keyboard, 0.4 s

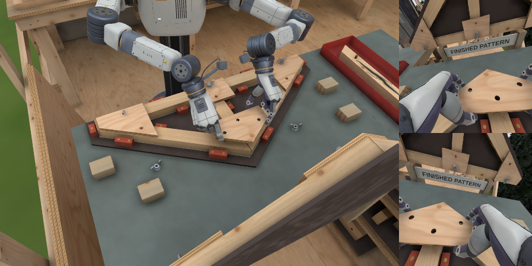R 72 730 568, 39 92 6, 15 0 -99, 47, tips 15 5 125, 15 88 125, 6 45 63, -10 42 56, -22 42 51. L 208 730 632, -29 92 -26, -67 0 74, 47, tips 15 -4 124, 15 -87 125, 6 -45 63, -10 -43 55, -22 -42 51. Camera 817, 1 80 60, 100 -1 0

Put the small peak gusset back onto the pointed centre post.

R> d1 f8 x15 L> d1 f8 x15
